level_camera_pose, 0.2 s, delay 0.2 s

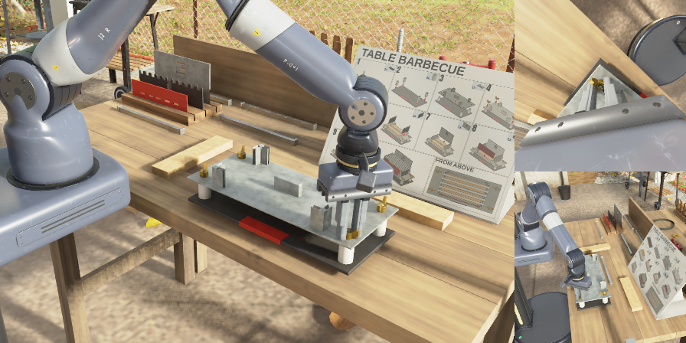R 162 501 781, -1 100 0, -96 -1 -28, 16. Base. Camera 582, 1 45 89, 100 -2 0
R541625445499600500404499472016 B500500500

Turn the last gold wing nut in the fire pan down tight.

R541625446500600500400500501000
